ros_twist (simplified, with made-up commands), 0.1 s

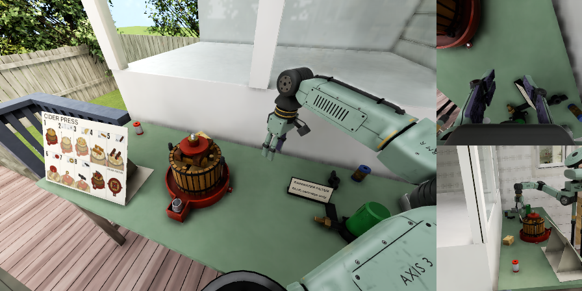R 720 6 963, 0 0 -100, 87 -50 0, 56. Base. Head 22 40. Camera 235 32 1353, 71 29 -64, 38 -93 0

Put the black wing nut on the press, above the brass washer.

twist: {linear: {x: 0.072, y: -0.188, z: -0.073}, angular: {x: 0.03, y: 0.01, z: -0.73}}
gripper: {position: 0.056}
cmd_vel: {linear: {x: 0.000, y: 0.000}, angular: {z: 0.00}}
head: {pan: 0.00, tilt: 0.00}
